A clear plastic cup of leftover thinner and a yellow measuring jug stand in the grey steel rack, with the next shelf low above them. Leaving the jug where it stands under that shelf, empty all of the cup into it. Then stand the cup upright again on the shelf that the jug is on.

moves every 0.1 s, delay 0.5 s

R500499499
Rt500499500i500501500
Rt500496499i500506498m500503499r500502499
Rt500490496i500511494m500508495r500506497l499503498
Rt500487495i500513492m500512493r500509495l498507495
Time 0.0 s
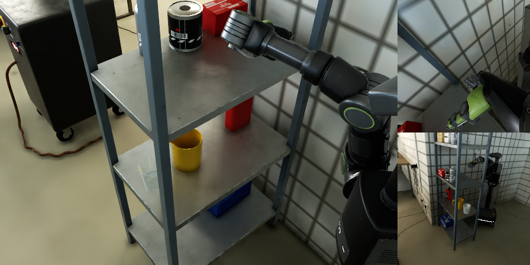C544 R548630477500540591592535485083t516498613i525600610m507602614r489602610l471598591e583622396

Rt500488494m500509493r500512492l498510493
Rt500492496i500507495m500509494r500509494l497511490
Ri500503497
Rr500504497
Rl499503497
R502500500500501499500
R504502502501503498500
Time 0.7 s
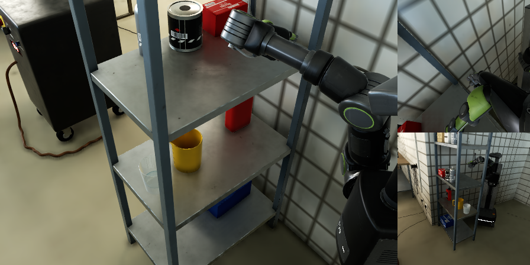C544 R548630477500540591592535485083t516486609i525612603m507612608r489610606l470602588e583622396

R508504505501506496500
R511506508501509493500
R517508512502512490500
R522511515503514488500
R528513516503515487500
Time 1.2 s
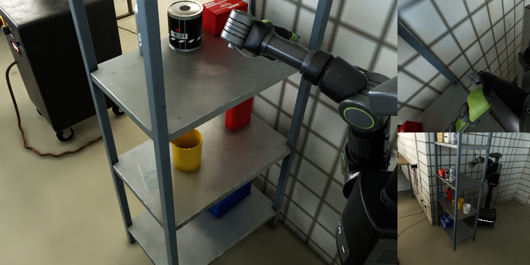C544 R548630477500540591592535484083t516483607i525615600m507617605r488617600l468609582e583622396

R533515515503515487500
R540517514503514486500
R546519512504513486500
R551521508504511486500e498501499
R553523504504508487500e500500494
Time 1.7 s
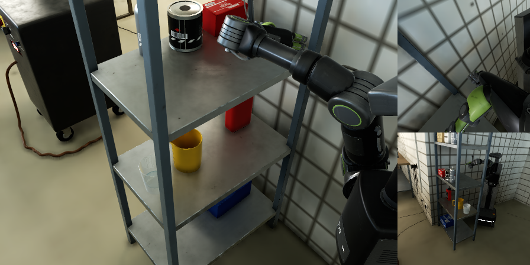C544 R555633482520537591593523470083t516483607i525615600m507617605r488617600l468609582e578623399

R553526498504504488500
R551529493504500490500
R546536490505497491500
R538544488505495491500
R521551489505493490500
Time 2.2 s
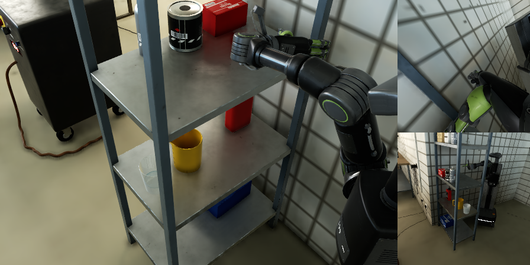C544 R576642490548523585587504450083t516483607i525615600m507617605r488617600l468609581e575624402

R505556492504492490500
R490557495503490492500
R479555498501487493500
R470549499499485494500
R464543500496483495500
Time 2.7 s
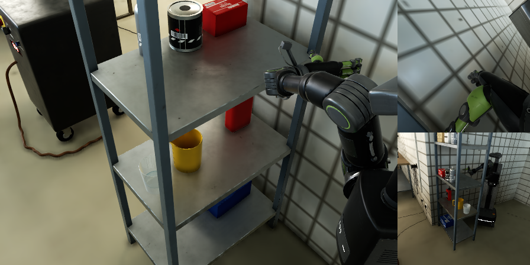C544 R600658487550507586587492451083t516483607i525615600m507617605r488617600l468609581e576624397

R459537502494482496500
R455532503492481497500e490511504
R454526503491482497500e497504506
R454521503490482498500e500501503
R454518502490481498500
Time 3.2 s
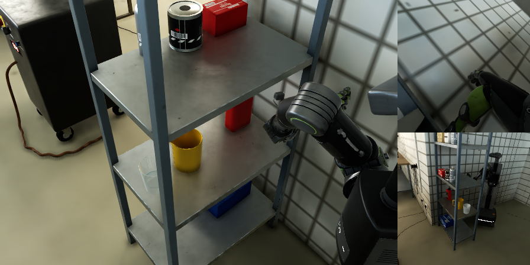C544 R595685486532497595593480468083t516483607i525615600m507617605r488617600l468609581e558635405

R454516501490481499500
R453515501491481499500
R454513501491481500500
R454513500491481501500
R454511498491481501500
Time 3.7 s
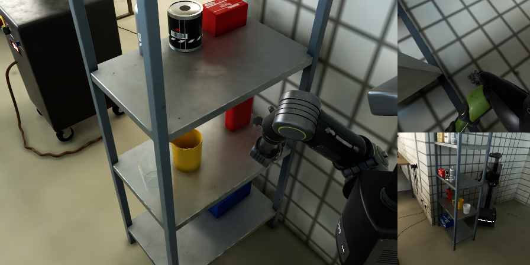C544 R572701487503508600596473500083t516483607i525615600m507617605r488617600l468609581e553641407

R454511497492480502500e503496507
R453510496493480503500e503496509
R454510494493480504500
R454508493494481505500
R453508490495480505500
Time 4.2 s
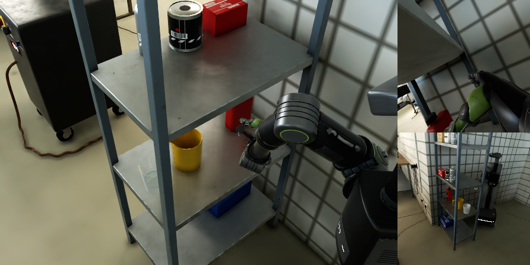C544 R548709488471524593590475534083t516483607i525615600m507617605r488617600l468609581e553641405

R453507488496480506500
R454507485497480507500
R455506483498481508500
R454506479499481509500
R455505476499481510500
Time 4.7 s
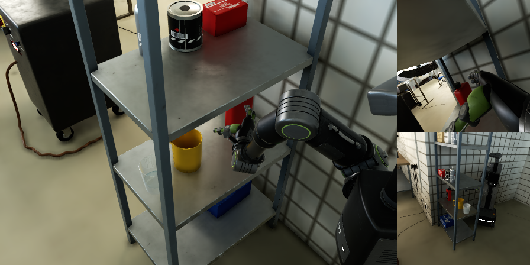C544 R524715486442532575575485565083t516483607i525615600m507617605r488617600l468609581e554640407

R456505473500482510500
R458504471502482511500
R461503470502484511500
R465503471502485510500
R471502474502487509500
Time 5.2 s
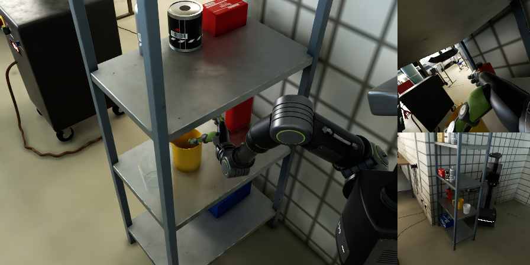C544 R500718478417526550551496586083t516483607i525615600m507617605r488617600l468609581e550644406

R477502478502489507500e494512504
R484500483502493506500e496509507
R490499489501495504500
R494499493501497502500
hold
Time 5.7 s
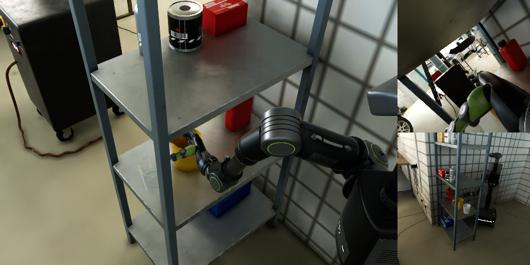C544 R479720464403509524525501597083t516483607i525615600m507617605r488617600l468609581e546652405

hold
hold
hold
R501499499
hold
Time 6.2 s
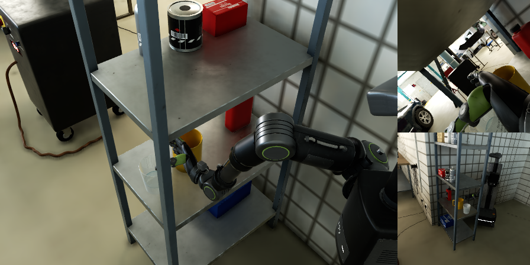C544 R471721457401501512512500599083t516483607i525615600m507617605r488617600l468609581e543657407

R501498499
hold
R501498499
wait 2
R500503500
R499508502
R497517506
R495524509
R493533510
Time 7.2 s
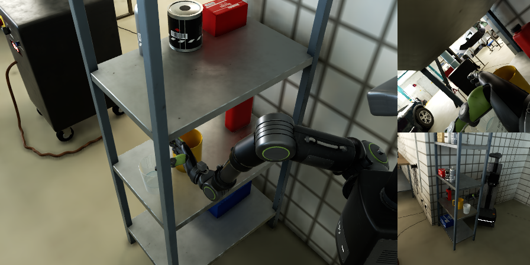C544 R471720456401501512512500599083t516483607i525615600m507617605r488617600l468609581e544657406

R492538511
R491540510
R491539508
R491536505
R492531504
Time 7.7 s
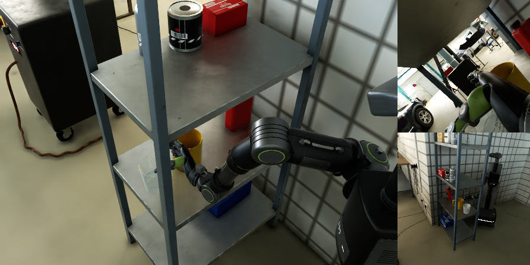C544 R469726458401500512512500599083t516483607i525615600m507617605r488617600l468609581e541663409

R493525502500500500500
R494518501
R496512500
R498508500
hold
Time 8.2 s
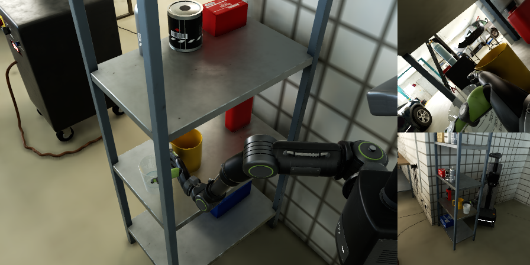C544 R464746463401500512512500599083t516483607i525615600m507617605r488617600l468609581e539683414

R500500499
hold
hold
Rt500505501i500495504m500495504r500495504l502495504
hold
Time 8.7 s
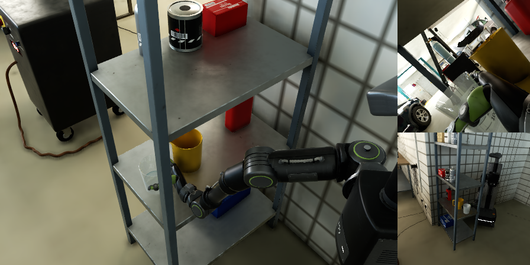C544 R461755464401500512512500599083t516483607i525615600m507617605r488617600l468609581e541695416

Rt500505501m500495504r500495504l501495504
Rt500504501i500495503m500494503r500493504l501495504
Rt500503501i500495503m500494503r500493504l502493505
Rt500504502i500495503m500494503r500493504l502493504
Rt500504502i500495503m500495503r500495503l501495503
Rt500505503i500495503m500496503r500495503
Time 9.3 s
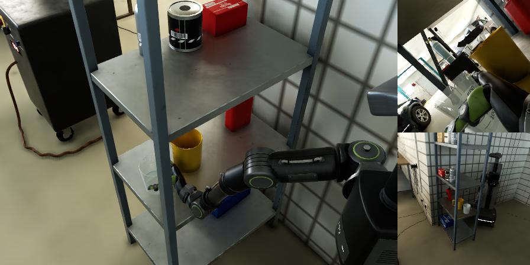C544 R461755464401500512512500599083t516487608i525611603m507614608r489613603l469604587e541695416

Ri500495503m500496503r500495503
Rt500504502i500501499m500495501r500495502l500498501
Rt500501501i500502499m500494501r500495502l500497502
Rt500500499m500494500r500496501
Rm500495500r500496500l500498501
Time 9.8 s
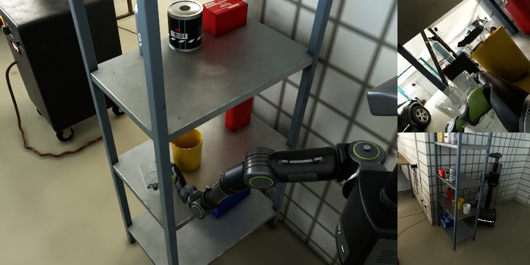C544 R461755464401500512512500599083t516492610i525605607m507606612r489605608l471595592e541695416

Rm500495500r500496500l500496502
Rm500495500r500497499l500496502
Rm500495500r500496500l500496502
Rm500495500r500496500l501500500
Ri500501499m500499500r500498500l500502499
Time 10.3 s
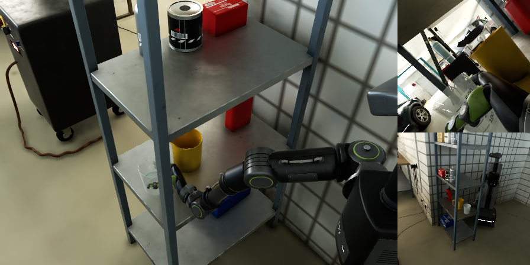C544 R461755464401500512512500599083t516491611i525604608m506598614r489597612l471592594e541695416

Rt500512502i500493502m500498500
Rt500523503i500488504m500495501
Rt501532502i500486504m500492500
Rl500501500
R501496499t500528501m500491500r500497501
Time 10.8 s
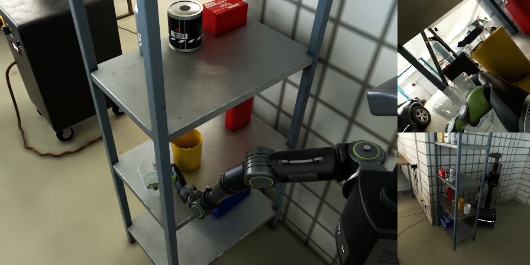C544 R461755464401500512512500599083t516491610i525603609m506592614r489591611l472588595e541695416

R501492499t500526500l499500500
R501485499m500490500r500495501
R500476499t502526500r500493501e496477495
R502467500500501500500r500494501l500501500e495468493
R503458500
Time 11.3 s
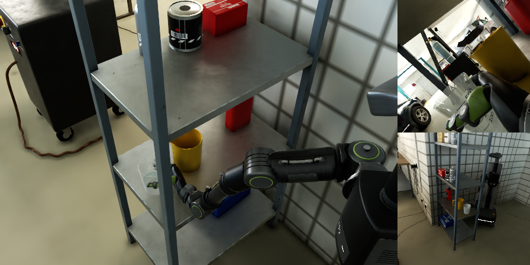C544 R461755464401500512512500599082t516497612i525598610m506592614r489592611l472589595e541695416

R507452502501503500500
R509449502501504500500
R513449503501505500500
R517449505501507500500t503525500i499490502
R522452507502509499500e513457491
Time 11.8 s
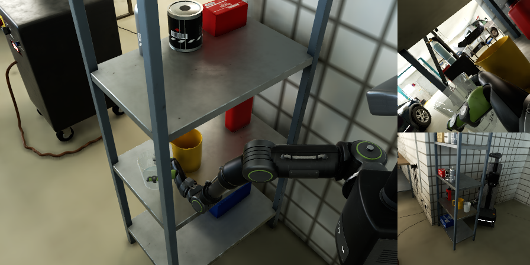C544 R462746464401501513513500599082t515497612i525598611m506592614r489592611l471590595e539686415

R527455509502511498500e515460490
R532461510503513497500
R538468513503516497500
R542478514503518496500
R544487515503519495500
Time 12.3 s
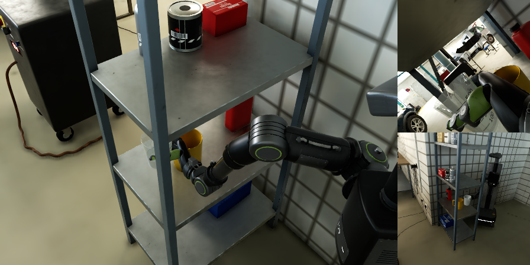C544 R468722467402501521521499598081t516497612i525598611m506591614r489591612l471590595e542663412

R545497516503519494500
R545506516503520494500
R543514516502520493500
R541521516502519491500
R538528515502518490500i500492502m500493500
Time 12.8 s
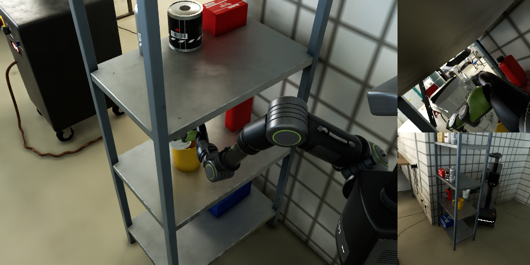C544 R486707473411506545544493589081t516497612i524597611m506591614r489590612l471590595e549646408

R535533515501517489500
R529536513501515489500
R522538512500513488500
R514536509500511487500
R505531506499507488500
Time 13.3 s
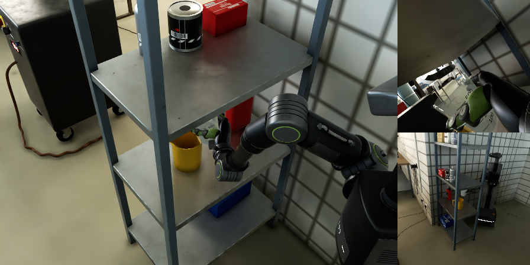C544 R507713482431514571568482571080t516497612i524597611m506590614r489590612l471590595e549646410

R500522503499504490500t500524500
R497514501499502493500
R497506500
R499502500
hold
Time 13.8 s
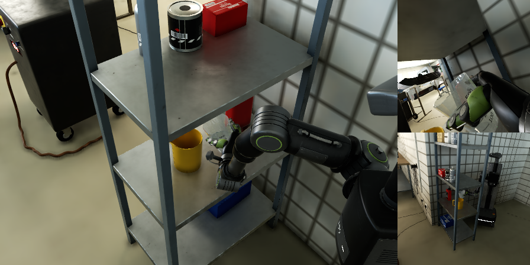C544 R519731489453525585577466553080t517497612i524597611m506591614r489590612l471590595e543660417

R501498499500499499500
hold
R500498499500500500500
Rt500524500i501493502m500492501
hold
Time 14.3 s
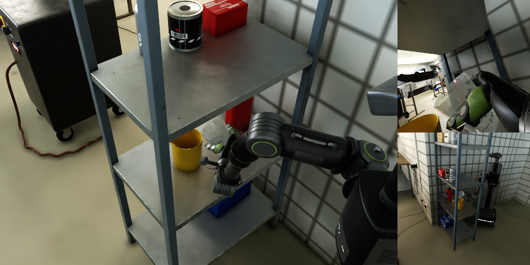C544 R518737490457530585576460552080t516497612i524597611m506591614r489590612l471590595e541667419

R500498499500500499500
R498494499500500497500
R494489500499500494500
R489483500499500490500
R486480501499500485500e503487495
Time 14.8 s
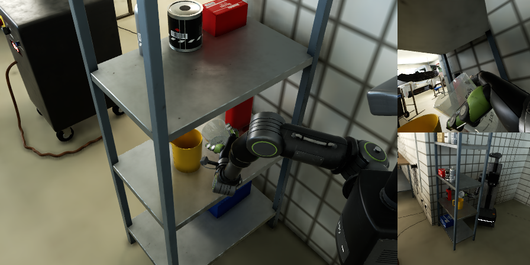C544 R518737490457530585576460552080t516497612i525597611m506591615r489590612l471590595e541667419

R485481501498500482500e503487494
R486483501498500481500
R488488500498500482500
R491491500499499483500
R494495500498499485500
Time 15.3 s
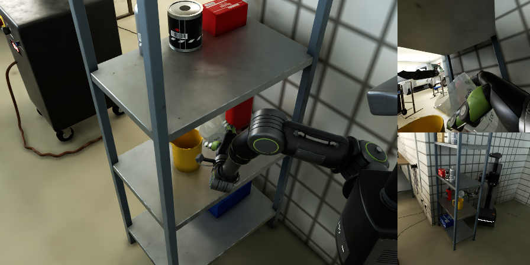C544 R515733490461535585571453553080t516497612i525597611m506591615r489591612l471590595e542664419

R495495500499500486500t502532501i499484503m500488499r500498500l501499501
R496496499499500488500t502534501
R497497499499500489500
R497498499499500490500
R498498499499500490500t502536501i499486502m500489499r500498500l500502499
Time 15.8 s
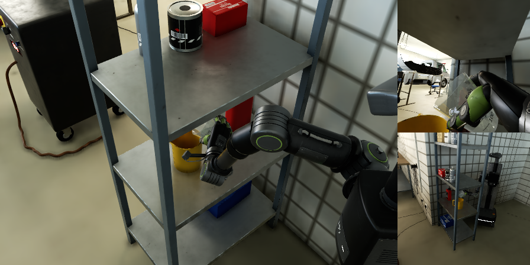C544 R509728491474548583553435555080t516497612i525597611m507591615r489591612l471590595e543660417

R498498499499500489500
R497497499499500489500
R497496500499500490500r500497500l499503499
R497497500499500490500l499508496
R497497500499500489500
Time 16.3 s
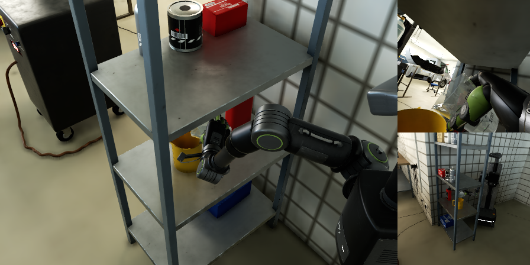C544 R507727491484555582540427556080t515496612i525594612m507589615r489590612l472588595e543659417

R496497499499500489500r500496500l500499500
R496496499499500490500l500498501
R496496499498500490500
R496495499498500489500r500495500l500498501
R495495499499500488500
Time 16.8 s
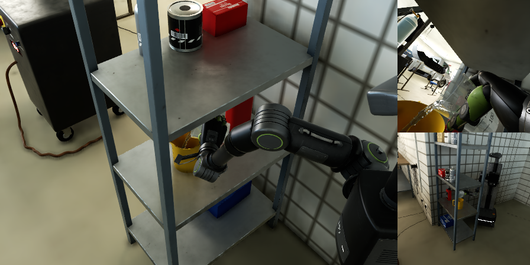C544 R506726492495558581526422557079t515496612i525593612m506589614r489589611l471595592e543659417

R494494500499499487500
R493495500499499485500
R492493500498500484500r500495501l500499501
R491494500498500483500
R491493501498500483500
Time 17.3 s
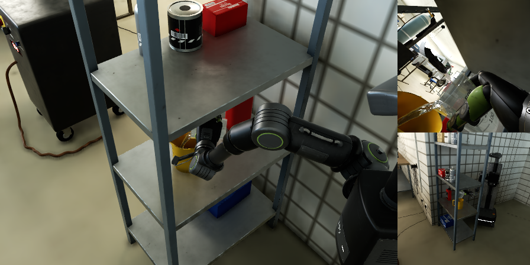C544 R504725492506560580511420560079t515496612i525593612m506589614r489589611l472591594e544658418

R492495501498500484500
R494496500499500488500r500497500l500501500
R496498499499500492500
R498498499500500496500
Rr500496500l500499501
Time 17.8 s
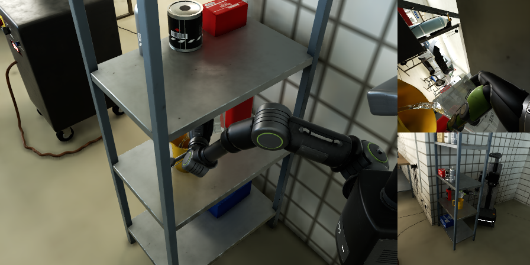C544 R500722492522559578489422562079t515496613i525593612m506589614r489589611l472589595e544659418

hold
R501499499
hold
Rr500495501l500501500
hold
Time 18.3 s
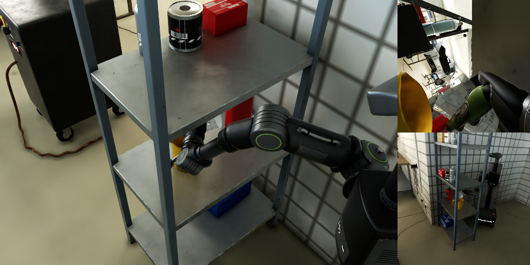C544 R498721492532556577477426563079t515496613i525593612m506589614r489589611l472590595e543660419

hold
Rr500496500l500499501
hold
hold
hold
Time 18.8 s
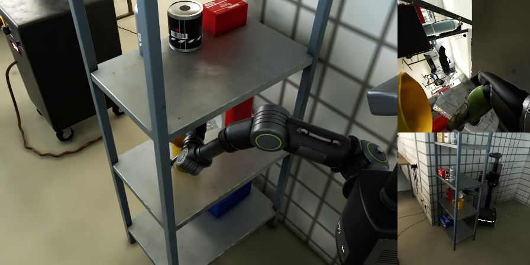C544 R498721492531556577477426563079t515496613i525593612m506589614r489589611l471590595e543661419

hold
hold
hold
hold
hold
